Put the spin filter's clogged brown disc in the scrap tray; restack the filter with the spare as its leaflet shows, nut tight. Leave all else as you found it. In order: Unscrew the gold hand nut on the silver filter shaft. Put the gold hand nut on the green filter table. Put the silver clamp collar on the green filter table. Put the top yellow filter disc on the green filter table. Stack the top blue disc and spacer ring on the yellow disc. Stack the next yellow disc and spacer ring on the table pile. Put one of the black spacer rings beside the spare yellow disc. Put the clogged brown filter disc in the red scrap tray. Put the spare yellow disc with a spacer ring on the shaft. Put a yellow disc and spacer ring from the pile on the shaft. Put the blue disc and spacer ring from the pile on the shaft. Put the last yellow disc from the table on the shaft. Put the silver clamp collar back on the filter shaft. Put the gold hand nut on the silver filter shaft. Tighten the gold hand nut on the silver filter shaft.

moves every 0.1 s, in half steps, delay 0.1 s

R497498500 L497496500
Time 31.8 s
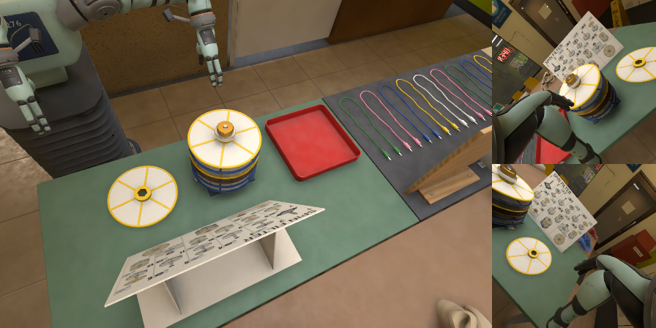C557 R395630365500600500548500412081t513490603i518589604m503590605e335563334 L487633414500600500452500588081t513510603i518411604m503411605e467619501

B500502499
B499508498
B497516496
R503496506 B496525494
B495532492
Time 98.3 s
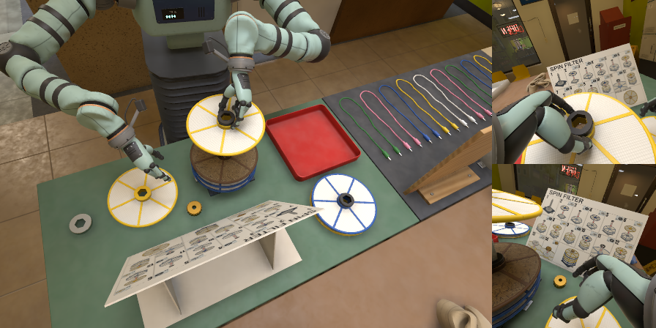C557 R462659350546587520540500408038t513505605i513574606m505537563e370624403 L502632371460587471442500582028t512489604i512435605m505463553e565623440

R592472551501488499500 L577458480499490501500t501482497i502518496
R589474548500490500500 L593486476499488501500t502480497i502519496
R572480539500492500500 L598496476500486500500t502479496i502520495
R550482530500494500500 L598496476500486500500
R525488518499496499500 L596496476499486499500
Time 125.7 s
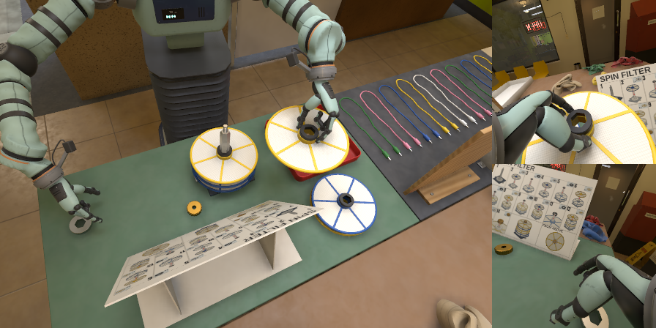C557 R418676327548587516531500405046t513499605i513580605m505536563e362630411 L547623357465587464430501571026t513487604i513433605m505463553e575621449

R440516471 L401508529501514501500
R461510482499504501500 L404510530501514501500
R483502494 L404510530500512500500
R497496500 L404508530500512500500
L406508531501512501500
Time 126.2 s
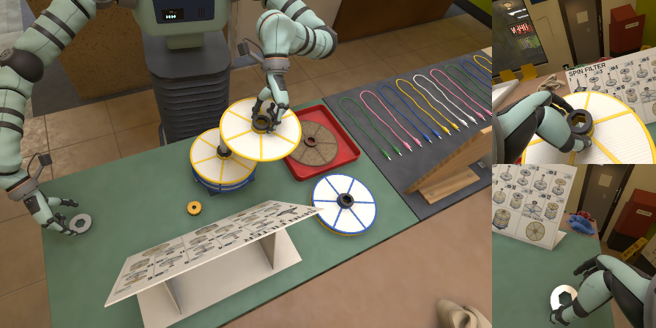C557 R406680321548586513527500404046t513499605i513580605m505536563e366633409 L520626365462587469438501578026t513487604i513433605m505463553e571623445

L414508528501512501500t503481496m500499499
L433506522501510501500
L454502516
L478500509
L497498506500502500500
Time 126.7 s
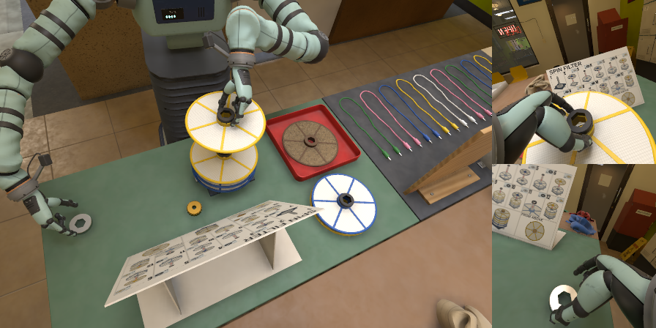C557 R406680321548587513527500404046t513499605i513580605m505536563e366633409 L501628371459587472444500583026t514487604i513433605m505462552e563624439

hold
R501496504
L500496503
L500496503
hold
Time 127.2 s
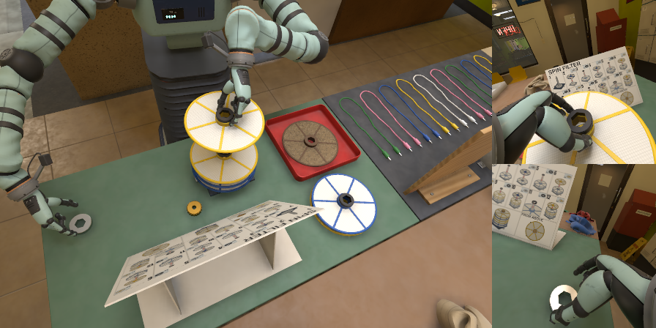C557 R406680321548587513527500404046t513499605i513580605m505536563e366633409 L501628371459587473445500583026t514487604i513433605m505462552e563624439

hold
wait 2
R504494504 L506498503
hold
hold
L501516504
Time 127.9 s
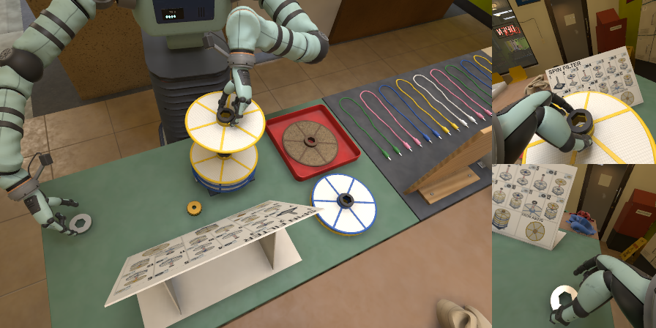C557 R406680321548587513527500404046t513499605i513580605m505536563e365633409 L502629371459587473445500583026t514487604i513433605m505462552e563624439

L503538506t500481496
L503544503
L503542503
L501538504
L501532504
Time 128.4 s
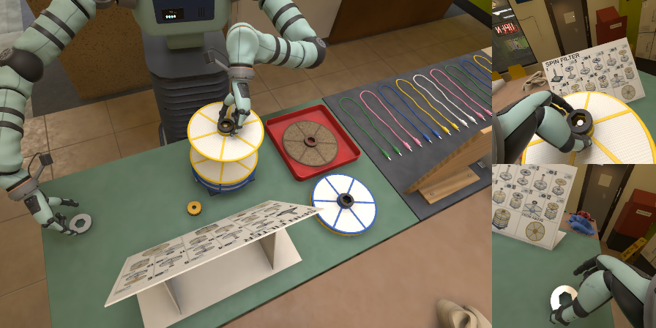C557 R406680321548587513527500404046t513499605i513580605m505536563e365633409 L502639371459587473445500583026t513487604i513433605m505462552e564630442

R501496504 L503532503
L503534503
L503540503
L501548504
L501550504
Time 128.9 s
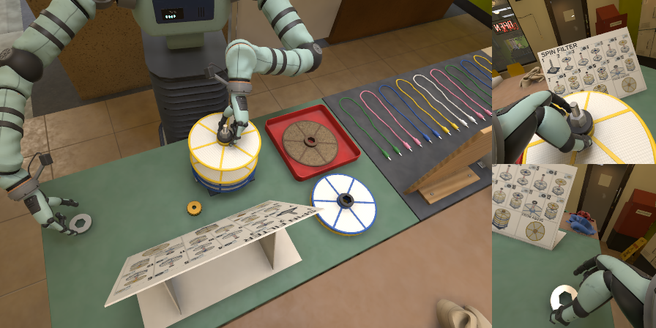C557 R406680321548587513527500404046t513499605i513580605m505536563e365633409 L502651371459587473445500583026t513487604i513433605m505462552e564637445

L503546503
L503528503
L503508503
hold
hold
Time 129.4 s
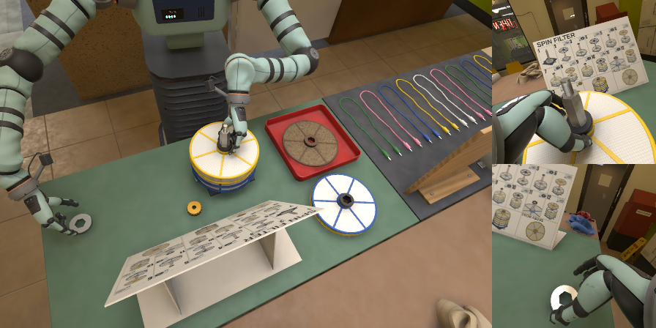C557 R406680321548587513527500404046t513499605i513580605m505536563e365633409 L502659371459587473445500583026t514487604i513433605m505462552e563643448

L503498503
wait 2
Lt500490499i501510499
Lt499500500i499500500
Lt500501500i500499500
Lt500501500i500498500
Lt500502500i500498500
Lt500502500i500497500
Lt499509500i500491500m500501504
L503494506t498510500i499490500m500502506
L517480515t498510499i500491499m500501507
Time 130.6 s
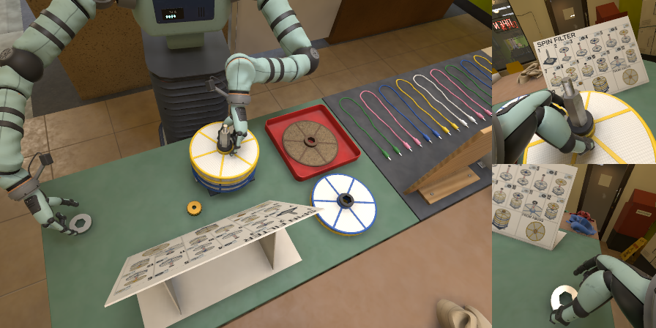C557 R406680321548587513527500404046t513499605i513580605m505536563e365633409 L502659371459587473445500583036t514494605i513426605m505463554e563643448

L535462522t499503500i500499500m500500505
L556450527500498500500t500499500i500503500m500499504
L574450524500494500500t500497500m500500503
L586472501500488500500
L594496477500484500500
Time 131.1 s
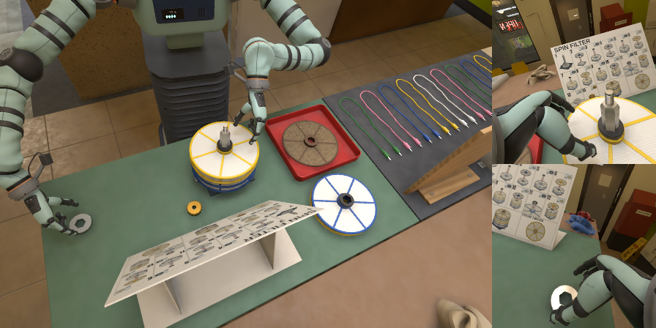C557 R406680321548587513527500404046t513499605i513580605m505536563e365633409 L514650376459587472443500582042t513498605i513424605m505463561e572638454

L597512466500482500500
L595520463500482500500
L593524465499482499500
L594528466499480499500
L594528466499480499500
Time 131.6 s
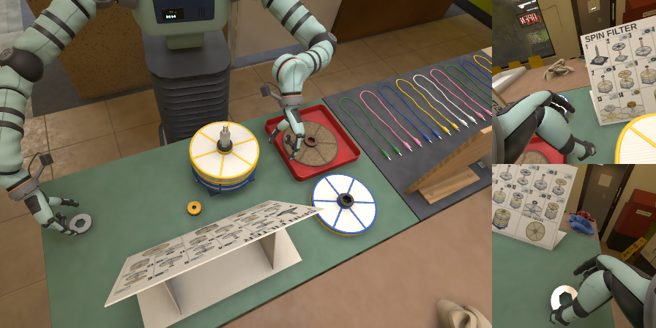C557 R406680321548587513527500404046t513499605i513580605m505536563e365633409 L543655365465587465429499570040t513497604i513424605m505464562e578637460

L593528465499480499500
L593530465497480500500
L590530465497482500500
L590530465499482499500
L590530465499480499500
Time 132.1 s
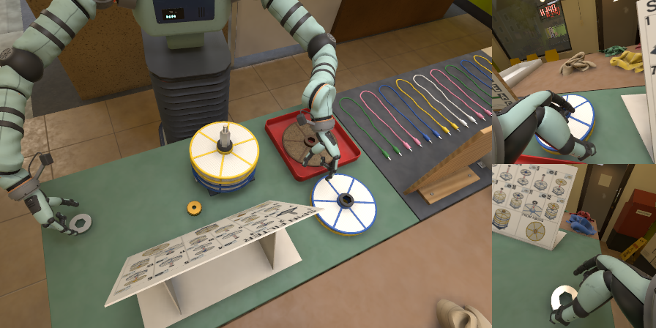C557 R406680321548587513527500404046t513499605i513580605m505536563e365633409 L566663355470586460419499558040t513497604i513424605m505464562e577637459

L592530466499480499500
L586528466499482499500
L569526474499484499500
L547522483499488496500
L523512492
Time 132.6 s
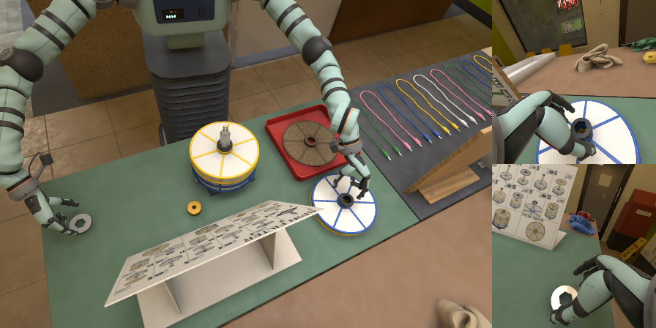C557 R406680321548587513527500404046t513499605i513580605m505536563e365633409 L591673344478587455410499543040t513497604i513424605m505464562e571634450

L506502500499498499500
hold
hold
L499498501
hold
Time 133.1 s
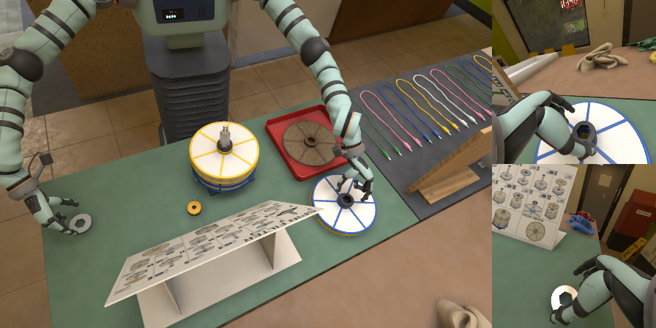C557 R406680321548587513527500404046t513499605i513580605m505536563e365633410 L593674343479586454409500542040t513497604i513424605m505464562e569634448

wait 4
L498496504
hold
L498496504
hold
hold
L498514504
L498532504
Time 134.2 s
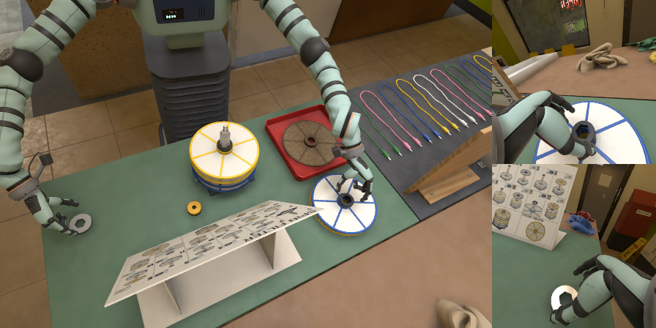C557 R406680321548587513527500404046t513499605i513580605m505536563e365633409 L593674343479586454409500542040t513497604i513424605m505464562e569634448

L498536504
L498530504
L498516504
L498504504
hold
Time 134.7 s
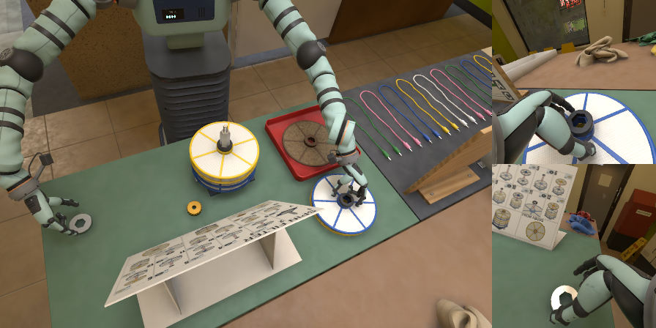C557 R406680321548587513527500404046t513499605i513580605m505536563e365633409 L593682343479586454409500542040t513497604i513424605m505464562e566637447

hold
L500496503
hold
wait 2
Lt500495500i500506500
L500496503t500489500i500512500
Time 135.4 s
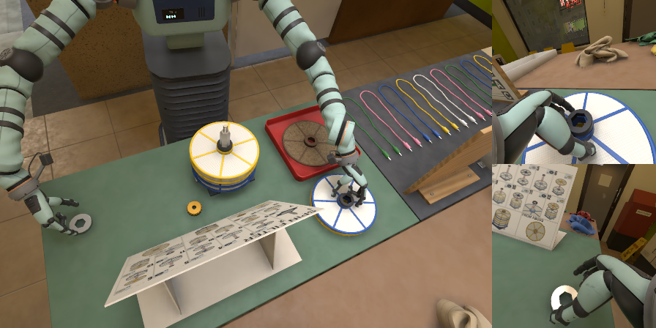C557 R406680321548587513527500404046t513499605i513580605m505536563e365633409 L593682343479586454409500542040t513497604i513425605m505464562e566637447

Lt500489500i500512500
Lt500492500i500505500
Lt500499500i500503500
Lt500492499i501510499m500500498
Lt501485498i502518497m500500497
Lt501482497i502519496
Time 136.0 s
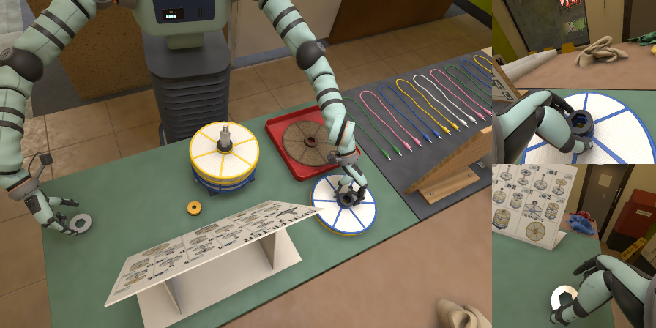C557 R406680321548587513527500404046t513499605i513580605m505536563e365633409 L593682343479586454409500542029t513490605i512433605m505464562e566636446

Lt501480497i502521496m500500497
Lm500500497
hold
L501492504m500500497
L498470504
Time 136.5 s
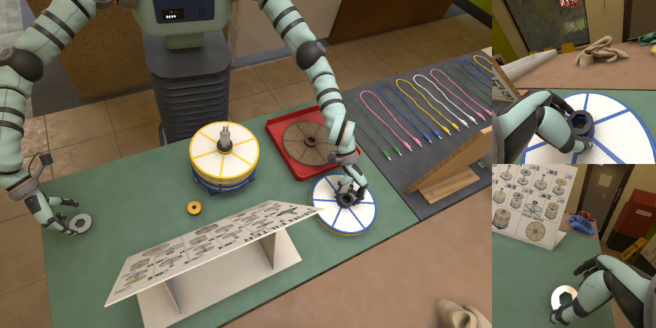C557 R406680321548587513527500404046t513499605i513580605m505536563e365633409 L593682343479587454409500542027t512489605i512435605m505464557e566636446

L494442505e517480503
L480420511500504500500t502479496m500500498e526478514
L461408514500508500500e526480516
L448406518500510500500
L443408518501512501500m500499499
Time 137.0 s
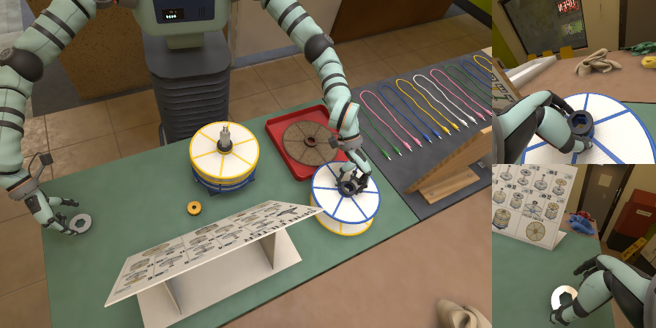C557 R406680321548587513527500404046t513499605i513580605m505536563e365633410 L587664345478586455411501545027t512489605i512435605m506464554e572633450

L443410518501512501500
L444408517500512500500
L443408518501512501500
L443408518501512501500
L441410519500512500500e502462487
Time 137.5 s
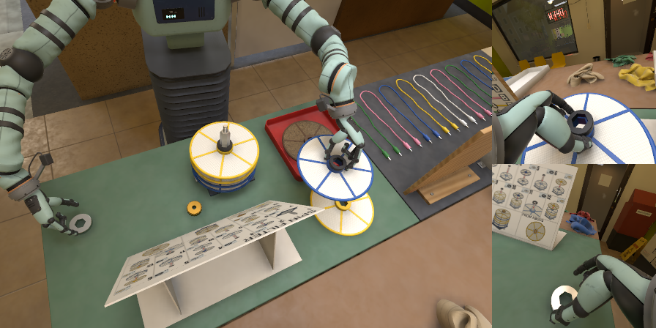C557 R406680321548587513527500404046t513499605i513580605m505536563e365633409 L571640350473587458416500554027t512489605i512435606m505463553e576627452

L439412519500512500500
L429428523501514501500
L414450526501518501500
L406476528501520501500
L401498529501520501500
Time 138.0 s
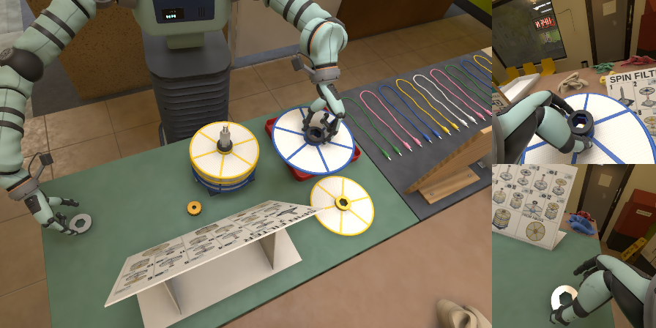C557 R406680321548587513527500404046t513499605i513580605m505536563e365633409 L551623356468587462424501565027t512489605i512435606m505463553e576619449

L399508529500520500500
L399508529499520501500
L400510531501520501500
L400510531501520501500
L400508531501520501500
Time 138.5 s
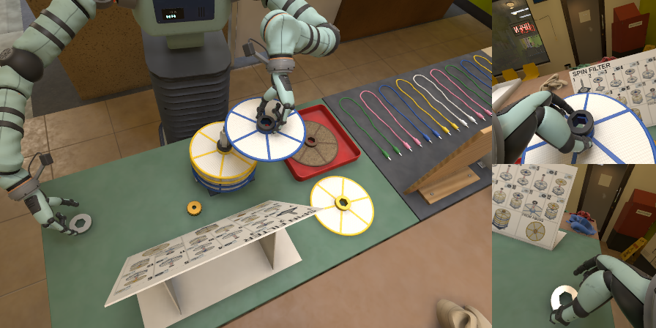C557 R406680321548587513527500404046t513499605i513580605m505536563e365633409 L526625364462587468436501577027t512489605i512435606m505463553e572622446

L404508530501518501500
L423506523500516500500
L446504518499512501500
L471500513500506503500
L493498507501502501500
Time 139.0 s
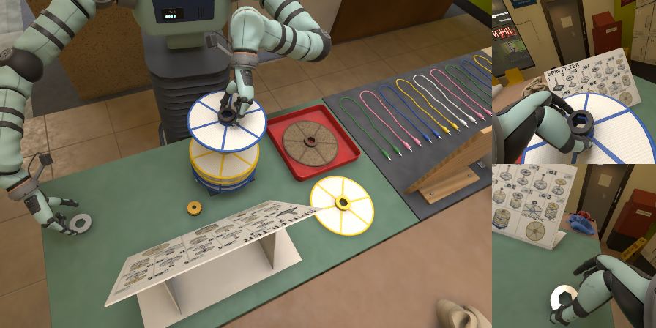C557 R406680321548587513527500404046t513499605i513580605m505536563e365633409 L502628371458587474448501586027t512489605i512435606m505463553e565623441

hold
hold
hold
L500496503
L500500503t501480496
L501518501500498500500
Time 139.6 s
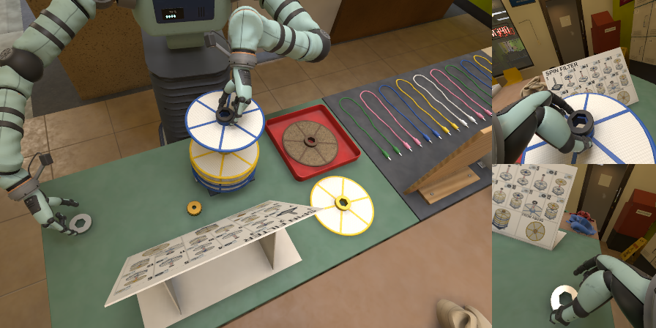C557 R406680321548587513527500404046t513499605i513580605m505536563e365633409 L501628371457587474449500586027t512489605i512435606m505463553e565623440

L503538500500496500500
L503544500
L503542503
L501538504
L500534503
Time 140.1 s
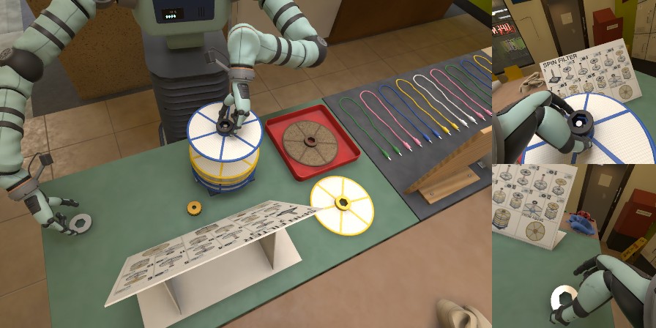C557 R406680321548587513527500404046t513499605i513580605m505536563e365633409 L502640371458587474447500585027t512489604i512435606m505463553e565630442

L500532503
L503532503
L503536503
L501536504
L501522504
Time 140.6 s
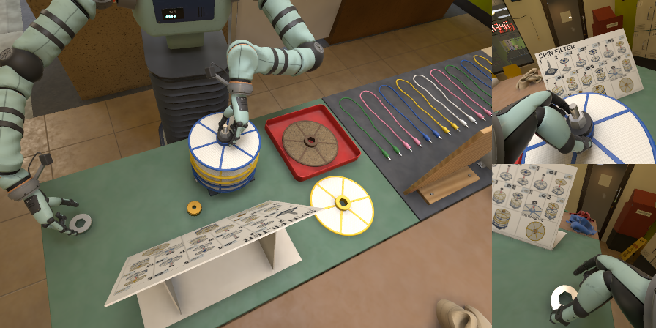C557 R406680321548587513527500404046t513499605i513580605m505536563e365633409 L502650371458587474447500585027t512488604i512435606m505463553e564636445

L501508504
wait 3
L501498501t500490499i501511498
Lt499500500i500501500
Lt500501500i500499500
Lt500501500i500498500
Lt500501500i500498500
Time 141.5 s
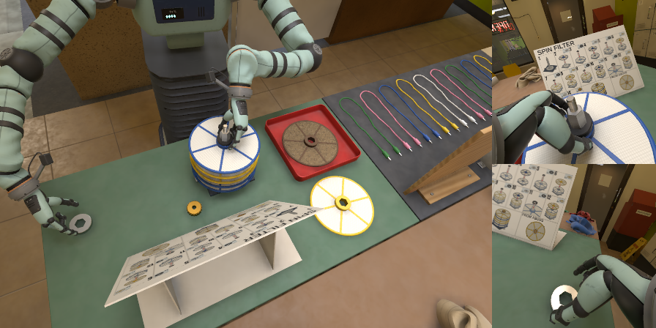C557 R406680321548587513527500404046t513499605i513580605m505536563e365633409 L502653371458587474447500585030t512491604i512433606m505463553e564638446

Lt500502500i500497500
Lt500508500i500491500m500501503
L504494504t501509500i501489500m500500505
L519478515t500509499i501490499m500500505
L537460525t500501500i501498500m500500505
L559450527500498500500i500502500m500500504
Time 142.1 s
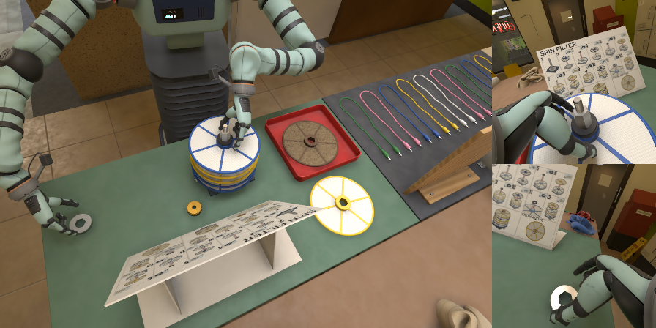C557 R406680321548587513527500404046t513499605i513580605m505536563e366633409 L503651372458587474447500585044t513499604i513422605m505463557e566637447

L577452521500494500500t500497500m500500504
L592474499500486500500t500498500i500502500
L598500476500482500500
L599516465500480500500
L597524463500480500500
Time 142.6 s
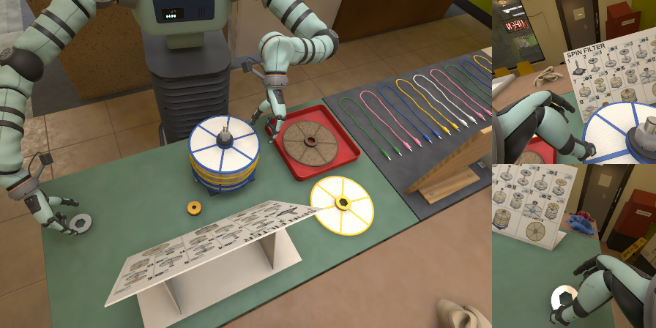C557 R406680322548587513527500404046t513499605i513580605m505536563e366633409 L525643372460587470440500580041t513497604i513424605m505463562e577632455

L596534465499480499500
L592540466499480499500
L590546467499480499500
L589550469499480499500
L587550467499480499500
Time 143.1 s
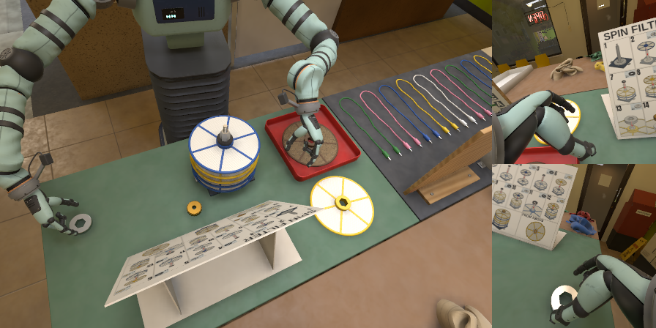C557 R406680321548587513527500404046t513499605i513580605m505536563e365633409 L554655360467587463425500566041t513497604i513424605m505463562e579634460

L587552467499480499500
L587552467499480499500
L587550467499480499500
L587550467499480499500
L583548469499482499500
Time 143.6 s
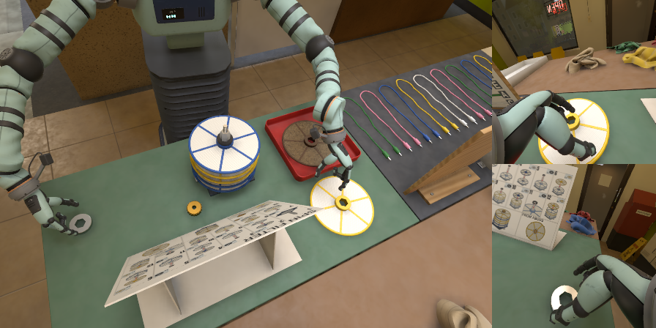C557 R406680321548587513527500404046t513499605i513580605m505536563e365633409 L579670349474587458414499551041t513497604i513424605m505463562e575637456

L567540475499486499500
L547528483499488499500
L526512492
L507500499
L499498501499498499500
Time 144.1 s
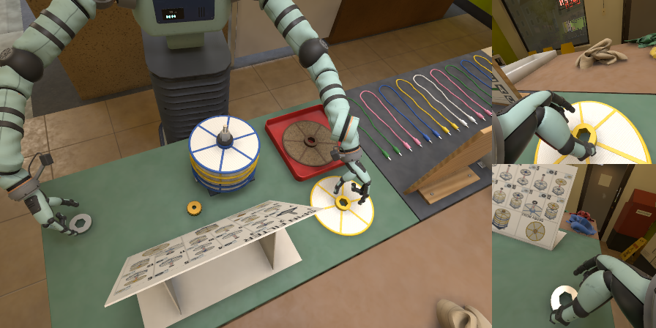C557 R406680321548587513527500404046t513499605i513580605m505536563e365633409 L593678343478587455409499542041t513497604i513424605m505463562e568635447

hold
hold
hold
hold
L498514504
L497532506
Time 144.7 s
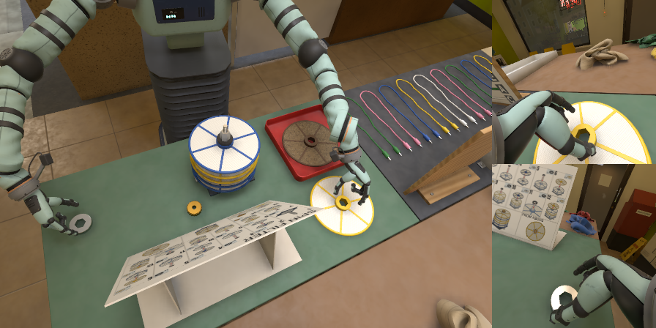C557 R406680321548587513527500404046t513499605i513580605m505536563e365633409 L593678343479587455409500542041t513497604i513424605m505463562e567635447

L497536506
L498530504
L498516504
L498504504
hold
